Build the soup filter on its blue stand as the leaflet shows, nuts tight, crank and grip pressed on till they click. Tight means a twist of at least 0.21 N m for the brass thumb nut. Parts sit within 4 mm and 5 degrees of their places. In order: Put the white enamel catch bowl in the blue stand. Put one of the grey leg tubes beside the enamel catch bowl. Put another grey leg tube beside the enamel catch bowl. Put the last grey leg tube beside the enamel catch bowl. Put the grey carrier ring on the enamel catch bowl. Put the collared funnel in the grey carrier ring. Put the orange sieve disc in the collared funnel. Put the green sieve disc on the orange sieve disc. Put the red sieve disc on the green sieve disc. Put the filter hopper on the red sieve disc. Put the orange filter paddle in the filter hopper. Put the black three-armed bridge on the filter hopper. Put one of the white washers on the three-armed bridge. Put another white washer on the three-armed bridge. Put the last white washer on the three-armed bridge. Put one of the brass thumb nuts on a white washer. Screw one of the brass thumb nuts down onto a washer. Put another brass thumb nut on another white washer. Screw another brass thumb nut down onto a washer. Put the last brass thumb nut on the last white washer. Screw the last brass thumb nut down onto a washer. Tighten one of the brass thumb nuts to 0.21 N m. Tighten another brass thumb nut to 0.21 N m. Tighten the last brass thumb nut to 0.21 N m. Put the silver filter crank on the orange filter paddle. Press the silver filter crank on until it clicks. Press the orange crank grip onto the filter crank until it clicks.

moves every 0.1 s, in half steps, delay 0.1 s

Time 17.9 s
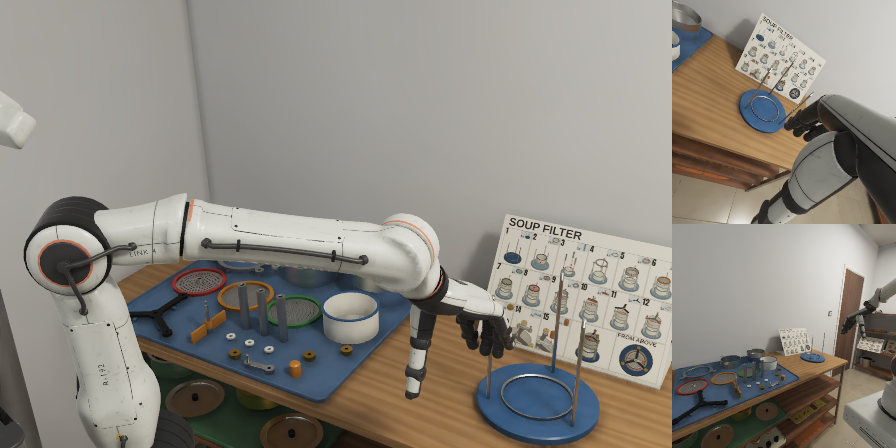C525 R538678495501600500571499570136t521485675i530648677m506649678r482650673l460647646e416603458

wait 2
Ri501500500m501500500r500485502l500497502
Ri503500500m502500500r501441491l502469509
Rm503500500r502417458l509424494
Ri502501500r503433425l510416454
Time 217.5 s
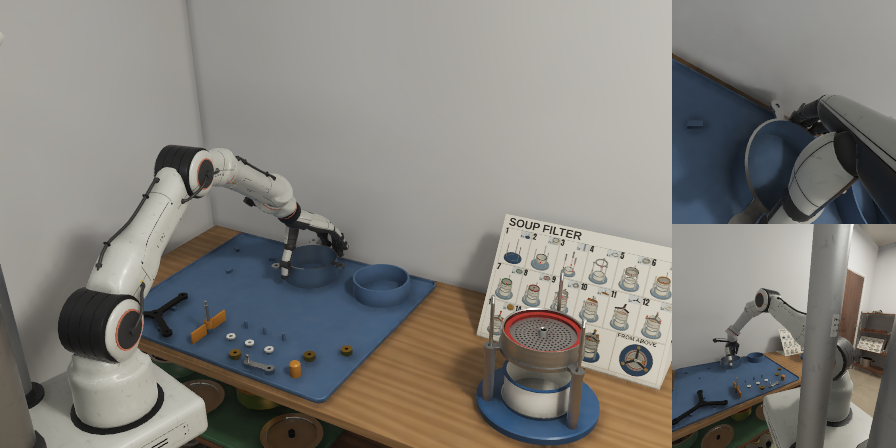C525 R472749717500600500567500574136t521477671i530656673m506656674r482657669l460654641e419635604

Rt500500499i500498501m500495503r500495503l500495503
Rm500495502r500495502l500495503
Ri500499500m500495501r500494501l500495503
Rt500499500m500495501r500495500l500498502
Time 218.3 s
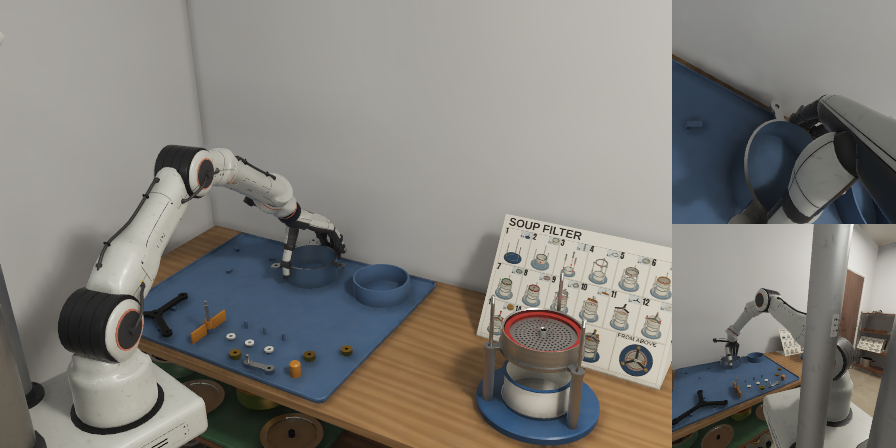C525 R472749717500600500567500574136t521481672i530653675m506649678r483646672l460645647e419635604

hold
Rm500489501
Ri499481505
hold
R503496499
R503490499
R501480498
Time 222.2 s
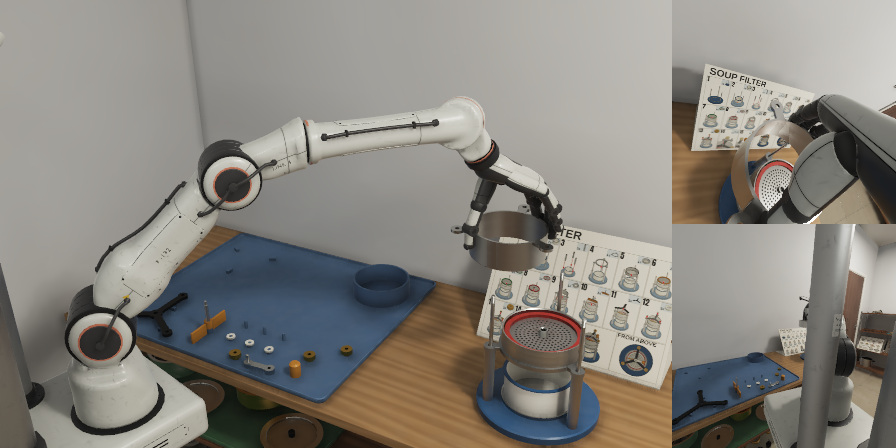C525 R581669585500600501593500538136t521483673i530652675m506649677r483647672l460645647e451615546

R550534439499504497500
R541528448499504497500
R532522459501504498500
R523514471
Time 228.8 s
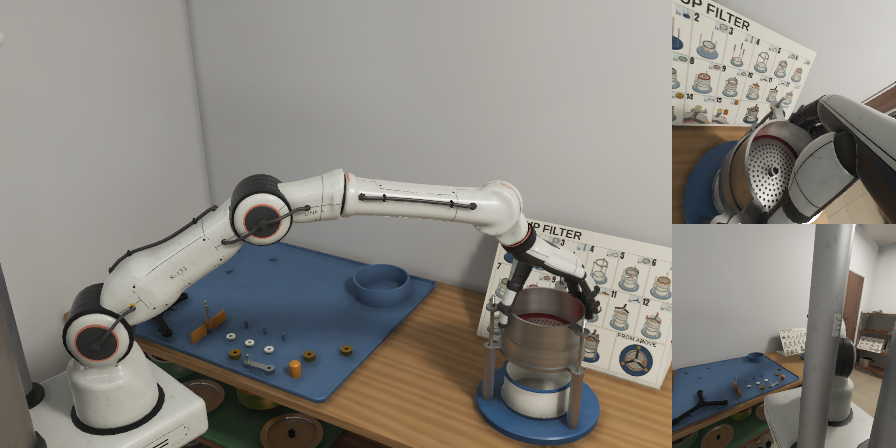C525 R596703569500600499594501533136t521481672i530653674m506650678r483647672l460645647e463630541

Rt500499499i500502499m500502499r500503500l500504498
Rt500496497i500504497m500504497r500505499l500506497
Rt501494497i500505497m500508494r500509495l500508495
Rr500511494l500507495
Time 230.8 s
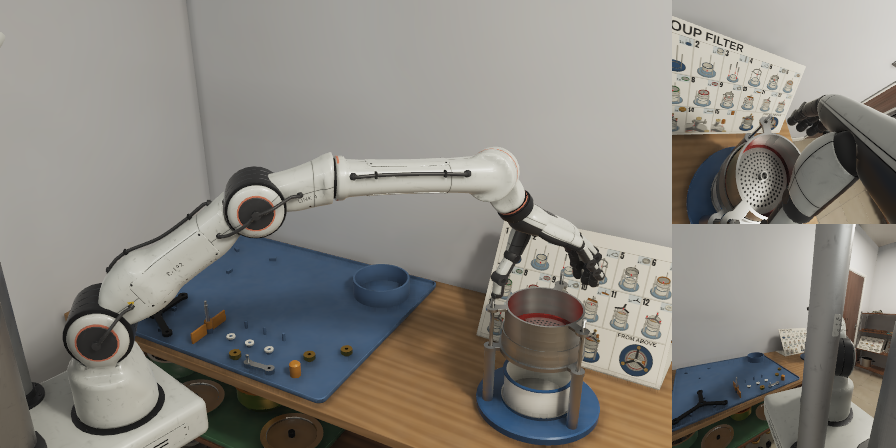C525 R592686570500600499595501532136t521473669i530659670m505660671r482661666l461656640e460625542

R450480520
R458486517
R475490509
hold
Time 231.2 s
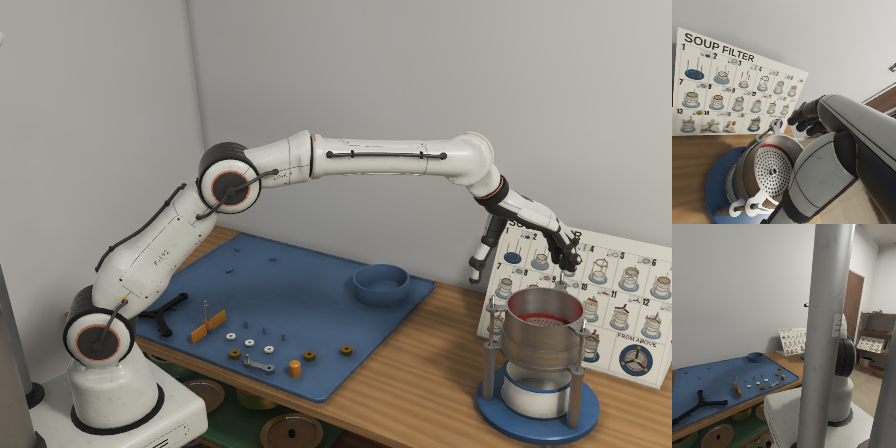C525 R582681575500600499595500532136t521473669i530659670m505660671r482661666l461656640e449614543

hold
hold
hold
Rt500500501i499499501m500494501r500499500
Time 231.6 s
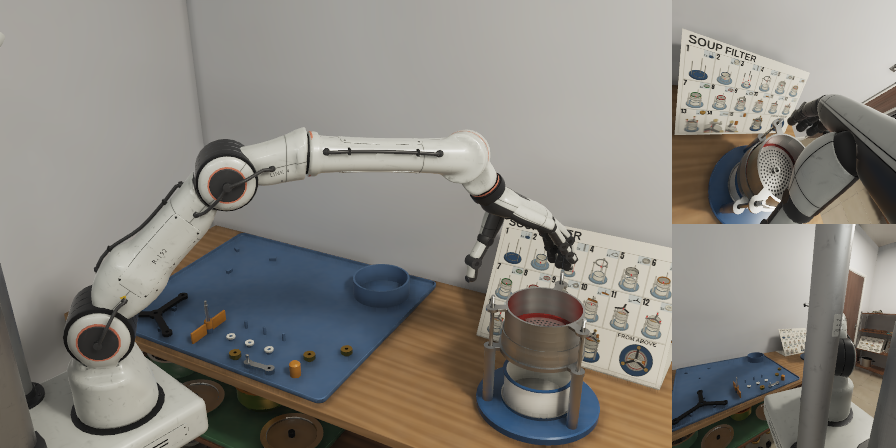C525 R582681575500600499595501532136t521473669i530659670m505660671r482661666l461656640e450614543

Rt500503503i497496503m500467499r500478504l500496502
Rt500508505i494492504m501421475r500427491l503456513
Rt501511506i494490505m503416444r503405453l508414492
Rt500508504i495493503m503447440r503430431l509412450
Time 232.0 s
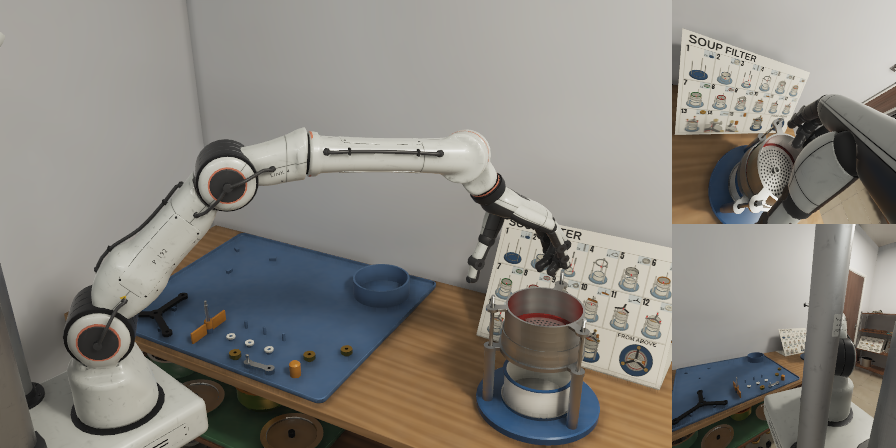C525 R582681575499600499595501532114t521480674i524652675m507579643r483582652l465602652e450614543

Rm502483464r503474444l505452437
Rm501497487
Rm500499496
Rr500500497l501500497
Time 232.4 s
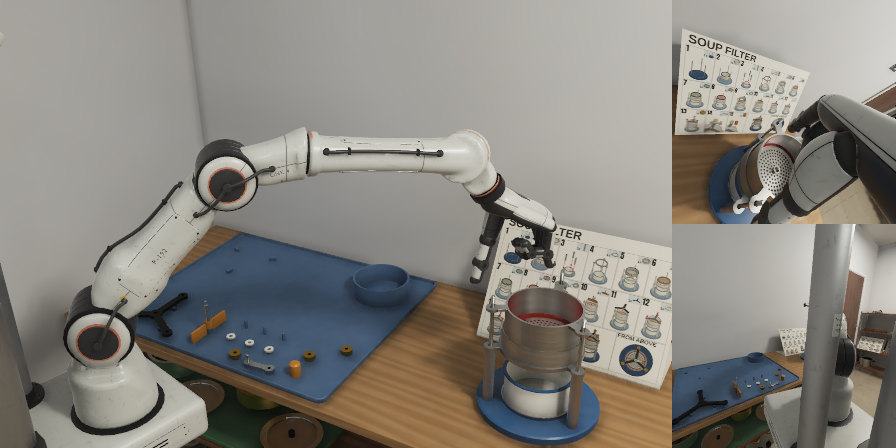C525 R582681575500600499595501532099t521485675i521648676m509562606r486556596l469554590e450614543

Rr500501498l501500497 B500496500
B501486500
Rl501501498 B502474500
Rl501501498 B502464501
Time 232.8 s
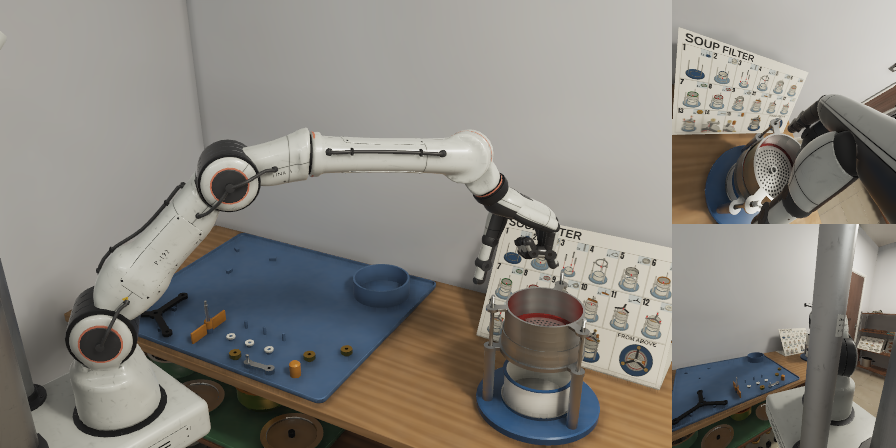C525 R586681571500600498595501532099t521484675i521648676m508562606r486557594l470554587e454614539

Rl500501498 B502455501
B503447500
B503441500
B503436501
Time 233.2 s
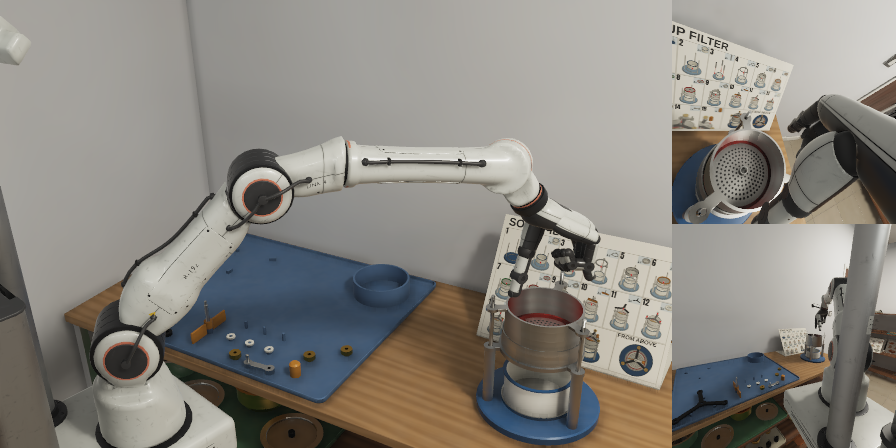C525 R602681557500600498595501533099t521484675i521648676m508562606r486557594l470555585e471614524

B503435501
B504434501
B504435501
B503440500
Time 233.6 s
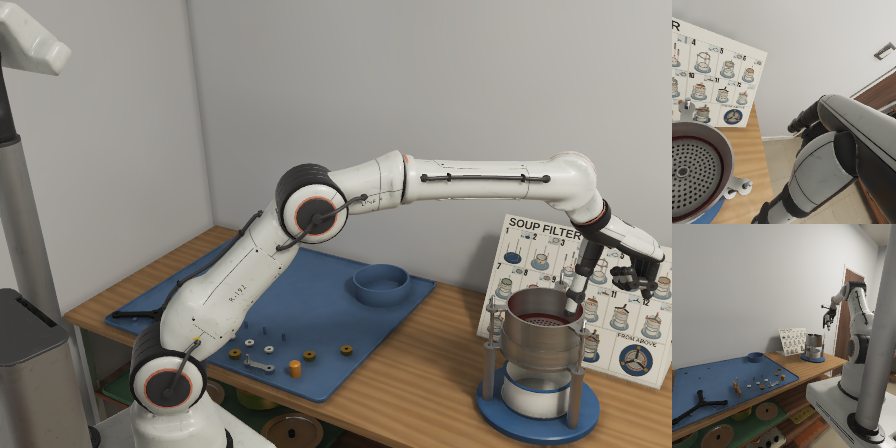C525 R624681538500600499594501533099t521484675i521648676m508562606r486557594l470555585e492614505

B503447500
B502454500
B502464501
B501474501
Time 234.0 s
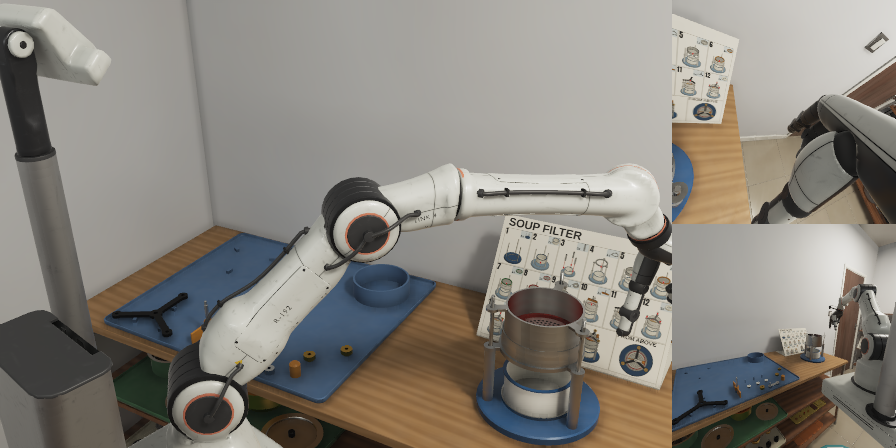C525 R638681525499600499594501533099t521484675i521648676m508562606r486557594l470555585e504614494

B501486500
hold
hold
hold
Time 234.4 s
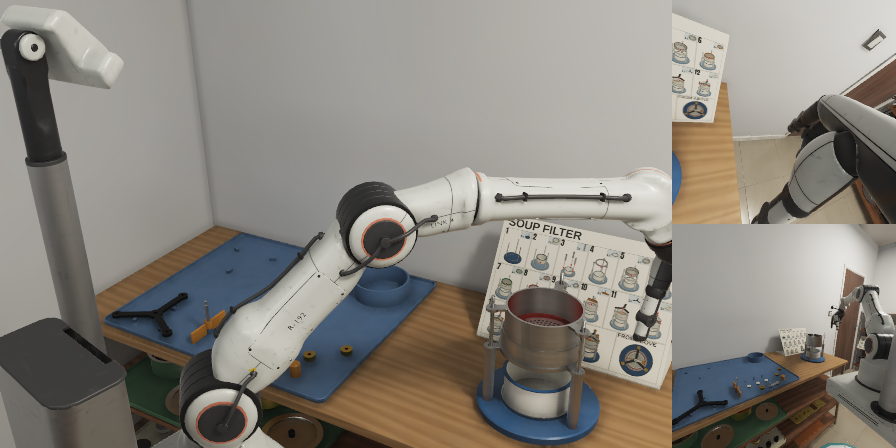C525 R641681522499600499594501533099t521484675i521648676m508562606r486557594l470555585e509614489

hold
R482500512500494500500t500507502i500498501
R460498527500488500500t500513502i500493502
R439498542500484500500t500516501i500489502
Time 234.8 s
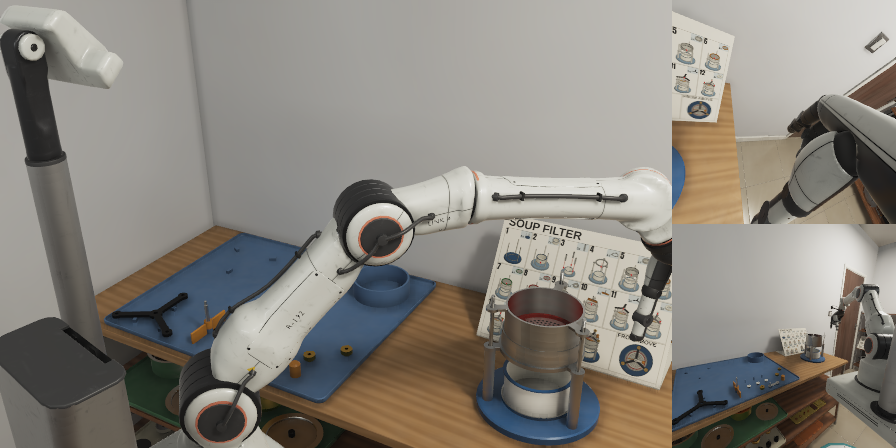C525 R638681525499600499593501537091t521491677i521645677m508562606r486557594l470555585e507612489

R425500553500478500500t500511500i500488501
R409504566500472500500t500509500i500489500
R401504571502470501500t500511500i500490500
R393504574501468503500t500511500i500490500
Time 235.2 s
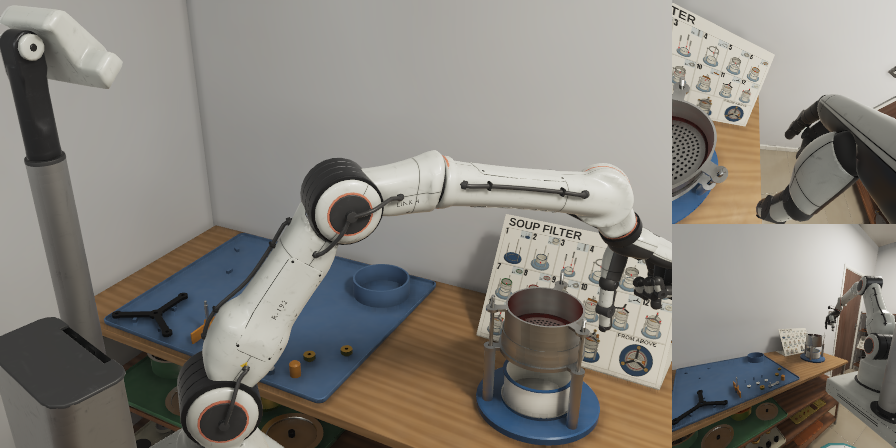C525 R619682539501600498584500554067t521507677i521629678m508562606r486557594l470555585e494603491

R395504575501468503500t500510500i500490500
R394504577501468503500t500509500i500490500
R395504575501466503500t500508496i500490498
R395504575501466503500t500508491i500489490
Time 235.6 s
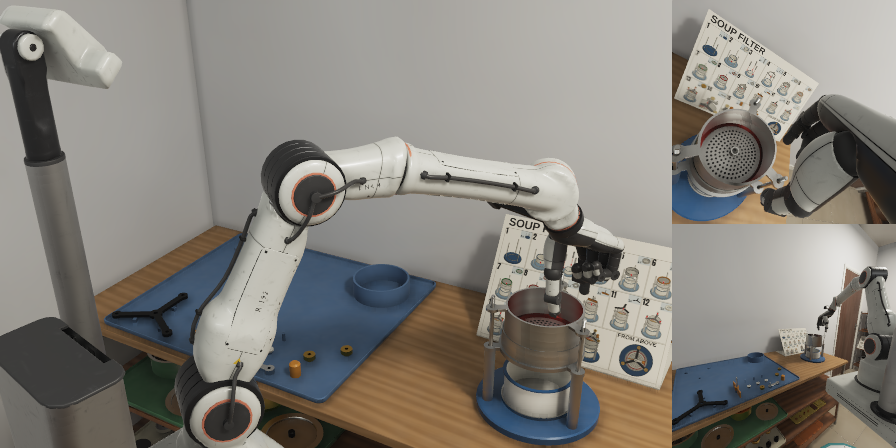C525 R600683553501600498571500571050t521518677i521617678m508562606r486557594l470555585e485598491

R397504574503468503500t501509484i501488482
R397504574503468503500i502489482
R395506575500468504500t501503491i502490489
R397506574500468504500t502507493i502490496
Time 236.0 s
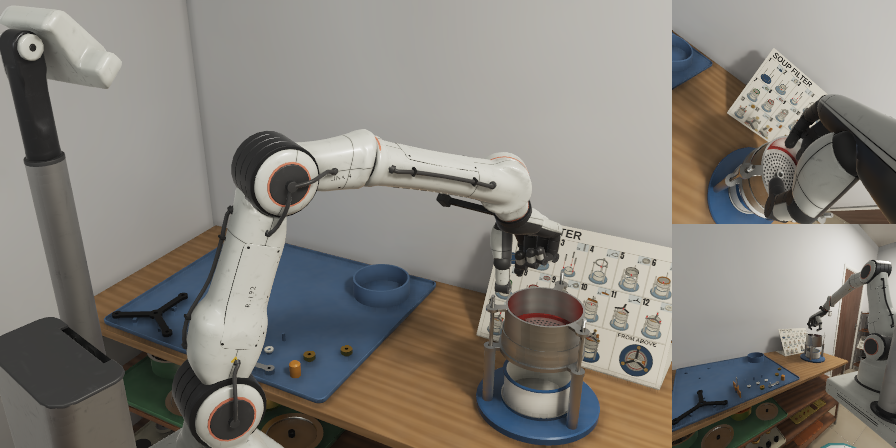C525 R574685572502600498549501587030t522529660i523599657m508562606r486557594l470555585e474594492

R397504574503468503500t502512494i501494499
R395506573503468503500t501510497i500496500
R395510569501468503500i500498500
R392514565501468503500t500499499i501494498m500500499r500500499l501500499
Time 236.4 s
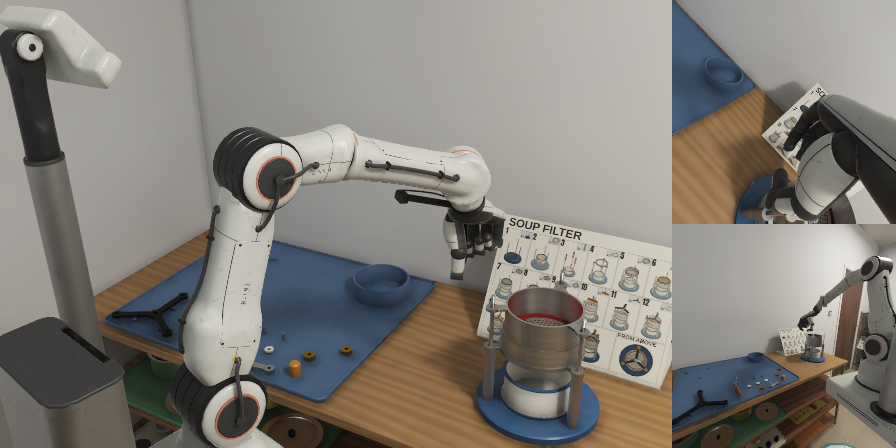C525 R552687588502600498526501596015t524541655i524593657m509562605r486557594l470555585e469593494

R388516564503468503500t500498500i500499500m500501500r500499500l501500500
R389522557503470503500t500500499i500498499r500499500
R389526553501470503500t501508498i501494498m500500497r500501497l500501497
R388530548501470503500t500502500i500499500m500500501r500501500l500501500
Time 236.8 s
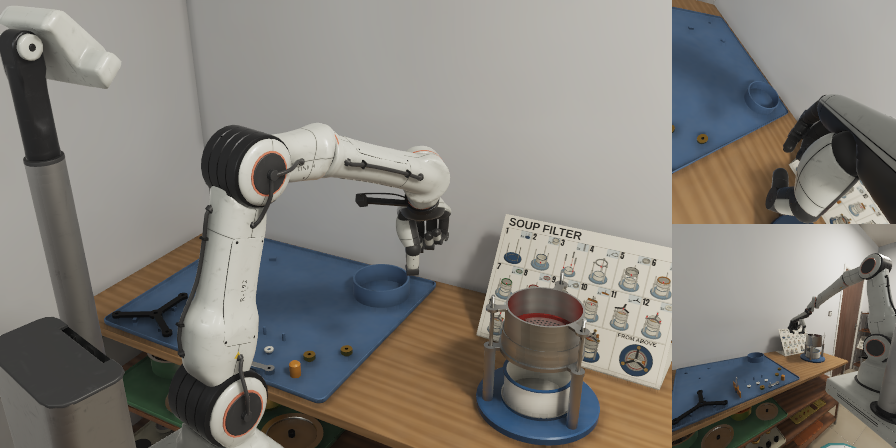C525 R528692601502600499503501600012t524542653i525589655m509562604r486557593l470556584e465593496

R387532548503472503500t500500501i499502501r500500501l500500501
R388536544503472503500
R387536541501472503500
R387536541501472503500
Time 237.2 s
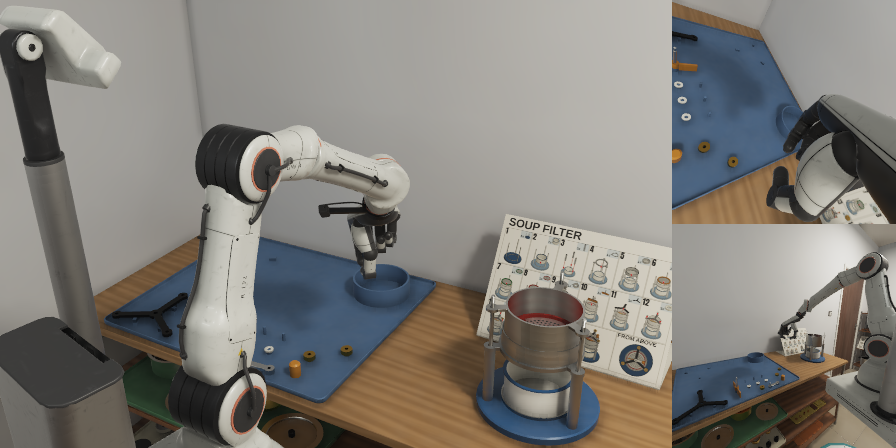C525 R503700611502600499482502598013t524542654i525591656m509562606r486557594l470556585e463593500

R387536541503472503500
R387536541503472503500
R387538541501472503500
R386536543501472503500
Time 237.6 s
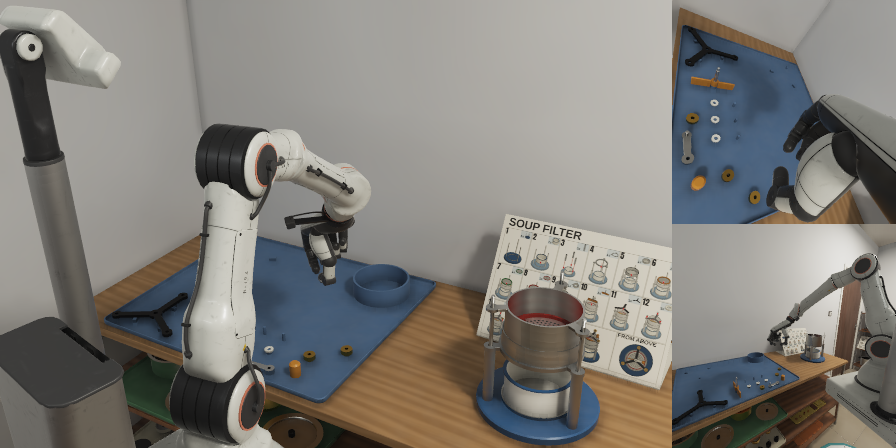C525 R478708620502600499461502592013t524542654i524591656m509562606r486557594l470556585e461595507

R387536541503472503500
R387536541503472503500
R386536543503472503500
R388536544503472503500
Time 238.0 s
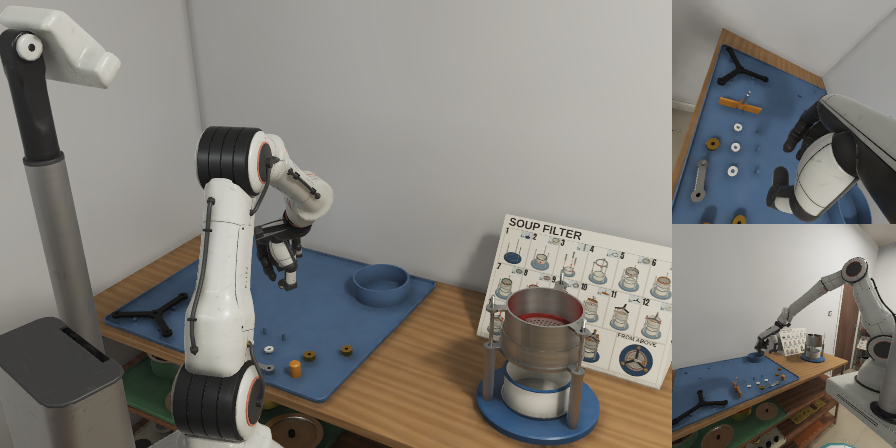C525 R454717630502600499442502582013t524542654i524591656m509562606r486557594l470556585e458600519

R389536542503474503500
R391534541503474503500
R395532538501474503500
R412528532501478503500
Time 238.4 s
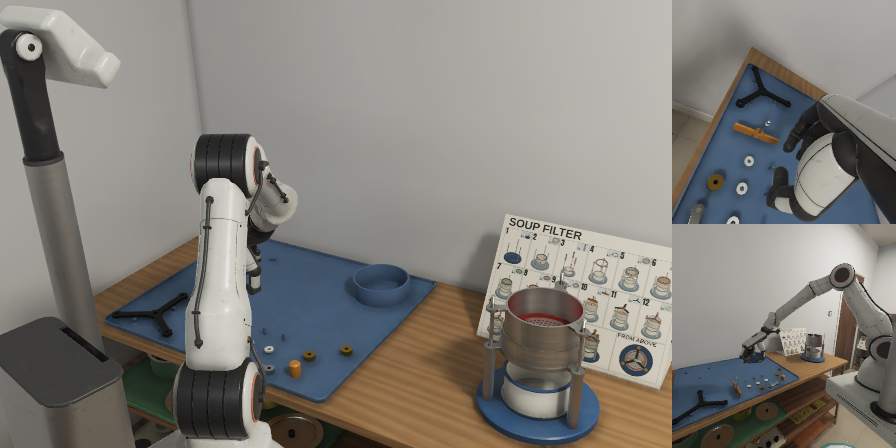C525 R430725639502600499427502568013t524542654i524591656m509562606r486557594l470556585e452607531

R433522526503482503500
R444520524
R451520523
R462516519
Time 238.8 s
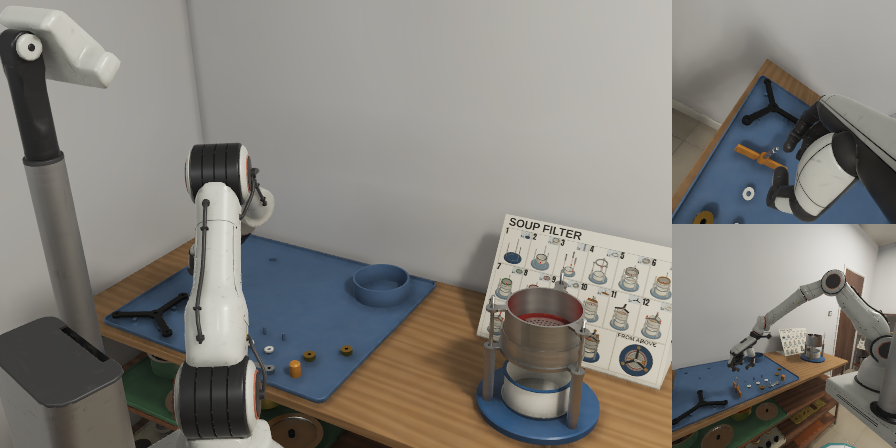C525 R417730644501600499422501562013t524542654i524591656m509562606r486557594l470556585e448613539

R472510514
R486504507
hold
hold
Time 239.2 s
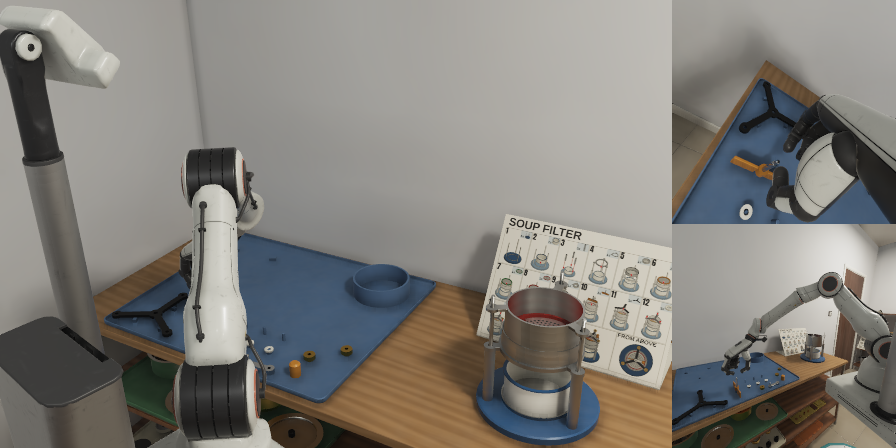C525 R413732647501600500422501562013t524542654i524591656m509562606r486557594l470556585e446615540

R501498498
hold
hold
R503498497
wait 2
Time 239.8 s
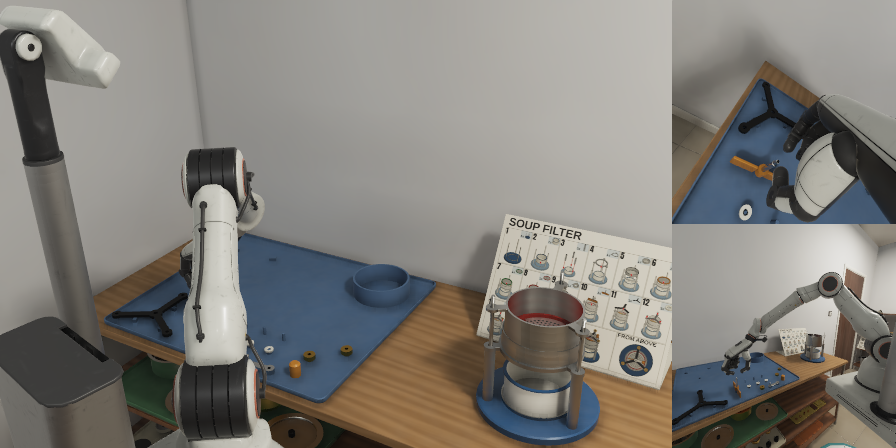C525 R413732647500600500422500562013t524542654i524591656m509562606r486557594l470556585e446615540

hold
R498508499
R497520503
R495532507500498500500
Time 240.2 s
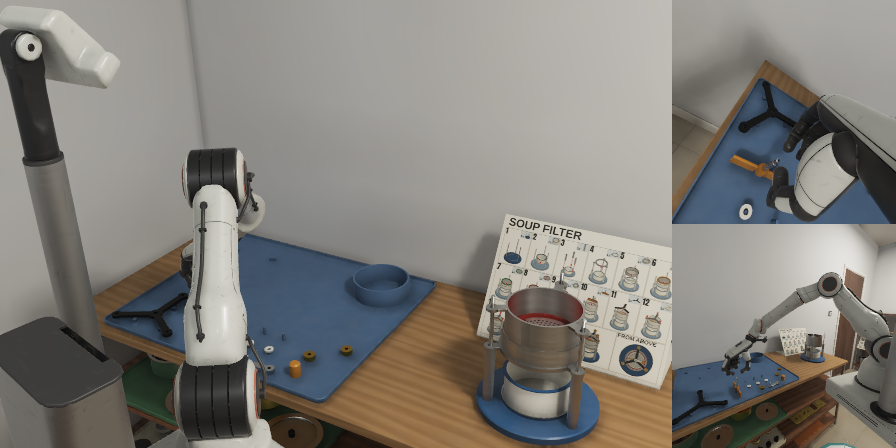C525 R413734647500600500422500562013t524542654i524591656m509562606r486557594l470556585e446616542

R495538507
R497542503
R498540499
R499532497
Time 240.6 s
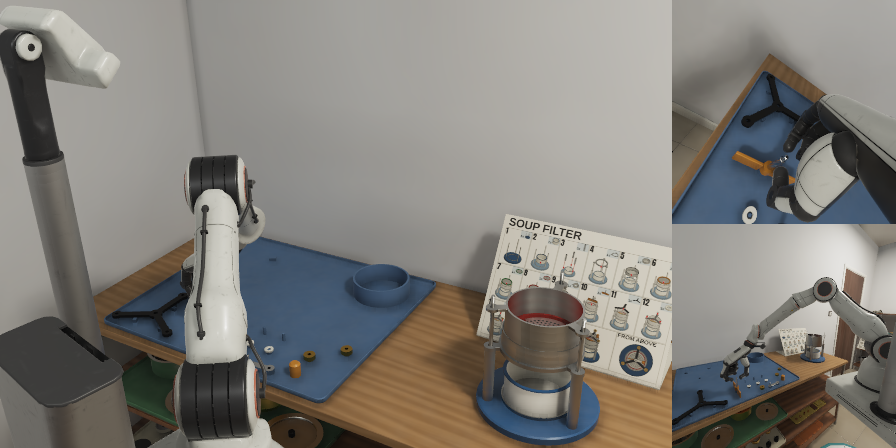C525 R412744648500600499421501562013t524542654i524591656m509562606r486557594l470556585e446621546

R501524498
R501518498
R501512498
hold
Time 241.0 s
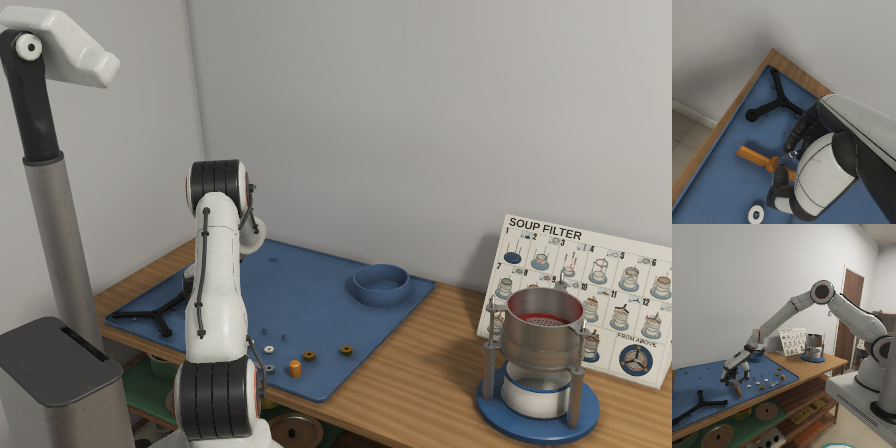C525 R412748648500600500421500562013t524542654i524591656m509562606r486557594l470556585e445623548

hold
hold
Rt500505500i501495500
R499498497
Rt500505500i501495500
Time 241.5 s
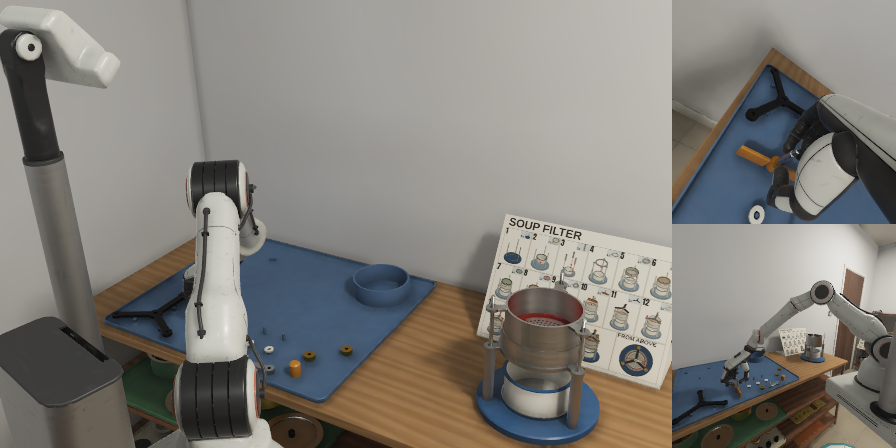C525 R412748648500600500421500562008t524546654i525588656m509562606r486557594l470556585e445623548

Ri500495500
Rt500502500i500495500
Rt500502500i500495500
Rt500503500i501495500
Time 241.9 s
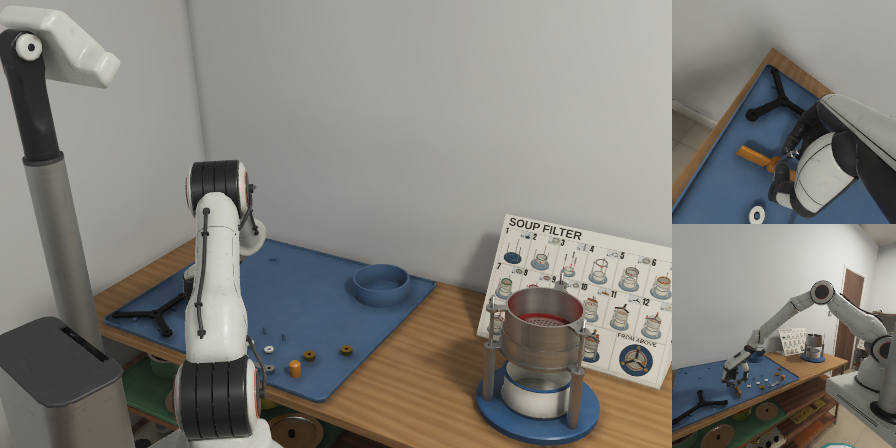C525 R412748648500600500421500562002t524549655i526582657m509562605r486557594l470556585e445623548

Rt500504500i501495500
Rt500504500i501495500
Rt500501499i500498499
Rt501504497i501495496m500500497r500501497l501500497
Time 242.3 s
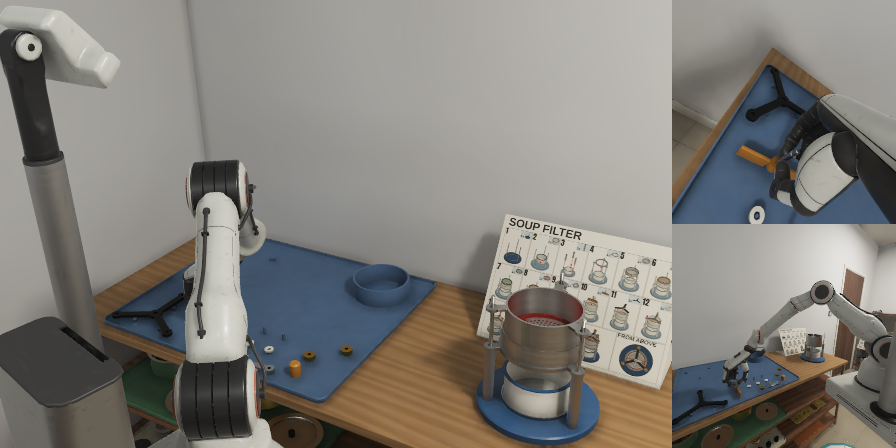C525 R412748648500600500421500562000t524551655i526579658m509562605r486557594l470556585e445623548

Rt501509495i501491494m500499495r500500496
Rt501510495i501490494r500500496l501501496
Rt501510496m500500495r500500496l501501496
Ri502490496m500500495r500500496
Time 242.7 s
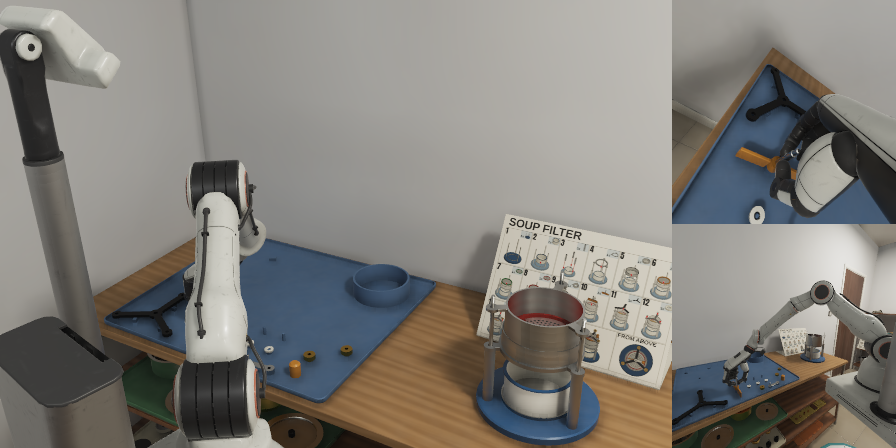C525 R412748648500600500421500562000t524552653i526577656m509561601r486557589l470556581e445623548

Rm500500496r500501496l501501497
Rm500500496r500501496l500501497
R502494496m500500496r500501496l500501497
R502488496m500500496r499501496l500501497
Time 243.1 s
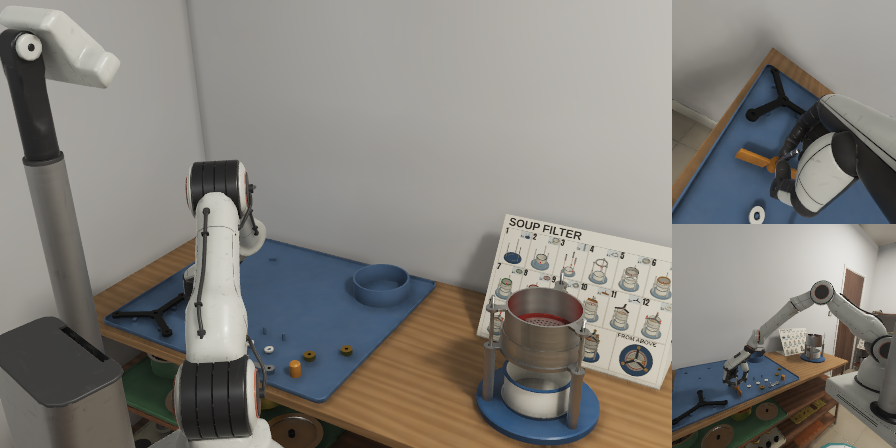C525 R412748648500600500421500562000t524552654i527577657m509562595r486558584l470558576e445623548

R502478496m500501496l500501497
R502468496r499502498
R514456487500504500500
R534446471500512500500m500502499r500502498l500501499
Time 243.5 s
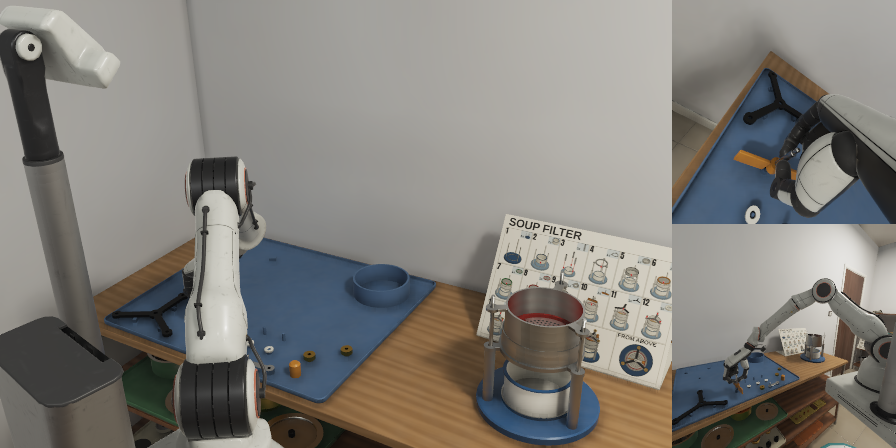C525 R413742647500600500422500563000t524552654i527577657m509563590r486559581l469559573e446619545

R558434455500516500500
R579428442498516499500
R582436444498518499500
R575452456497524501500
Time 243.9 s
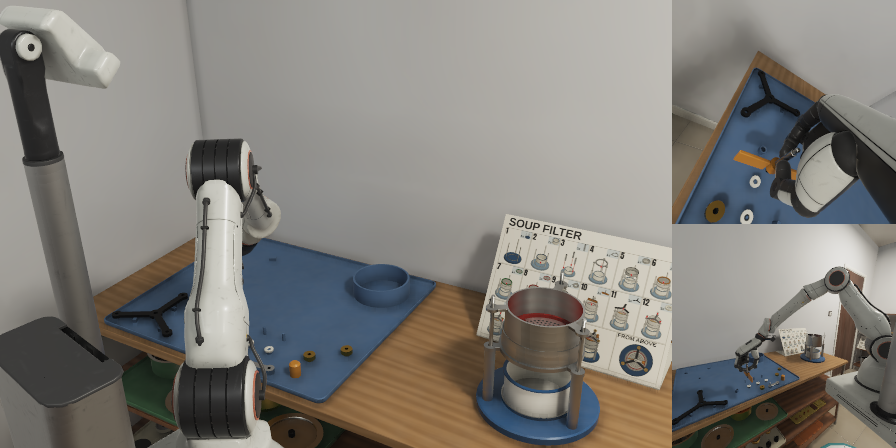C525 R429728637500600501431499572000t524552654i527577657m509564589r486560579l469560572e451606530

R579464462497528501500
R598462459496528498500
R612456450496530498500
R618454448499530497500
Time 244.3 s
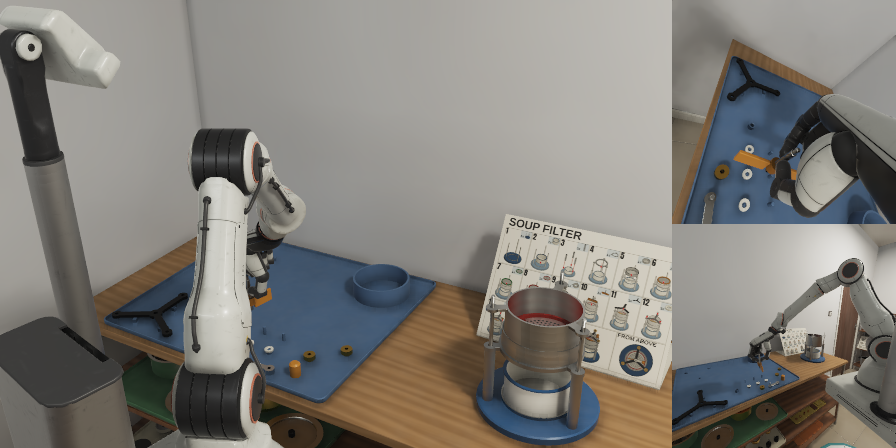C525 R446721629499600501446499584000t524552654i527577657m509564589r486560579l469560572e455600520

R617456450499530497500
R616458451496530498500
R616458451496530498500
R617456450497530497500
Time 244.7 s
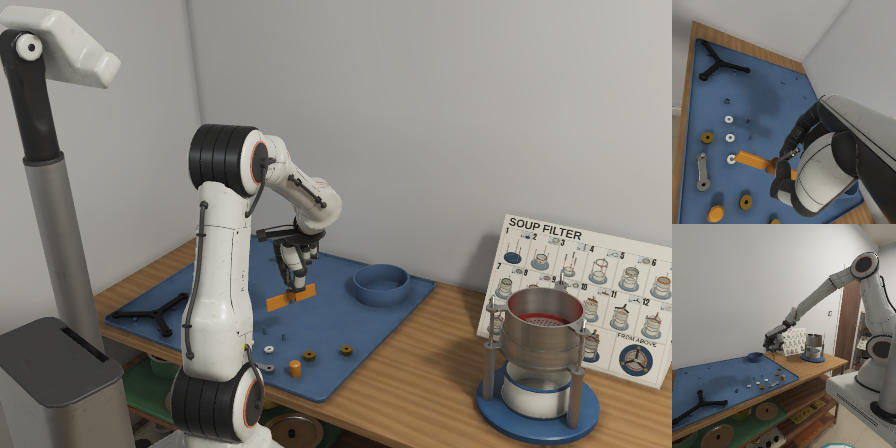C525 R474710617499600501469498595000t524552654i527577657m509564589r486560579l469560572e459594503

R616456451497530497500
R616456451496530498500
R618456452496530498500
R618456452497530497500
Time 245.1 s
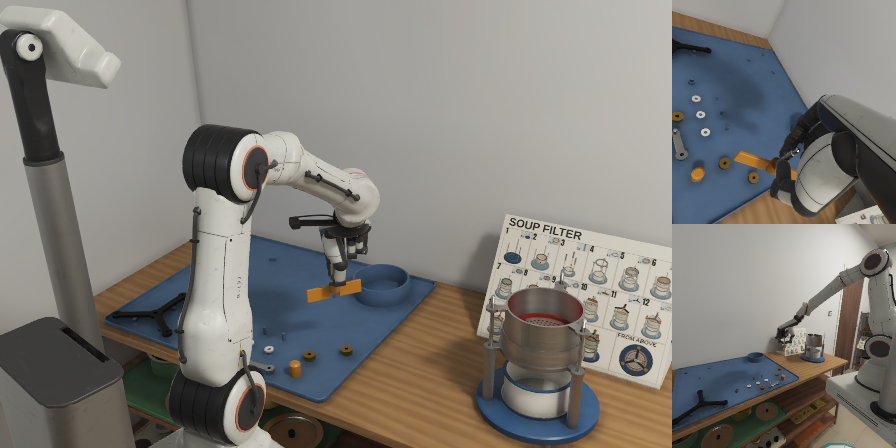C525 R500701607499600501492499600000t524552654i527577657m509564589r486560579l469560572e459592494

R616456451497530497500
R616456451499530497500
R617454450499530497500
R619456450496530498500
